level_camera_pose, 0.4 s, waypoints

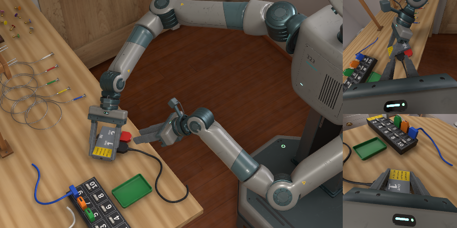R -251 1594 1046, -16 70 -70, -97 1 22, 70. L -114 1514 1067, -77 61 20, 40 21 89, 34. Camera 1614, 0 79 61, 100 1 0
R437898512484570430403501522070 L472879517423561520540521589034

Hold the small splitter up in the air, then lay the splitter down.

R437898512484570430403500522059 L472884515423561518523501597034
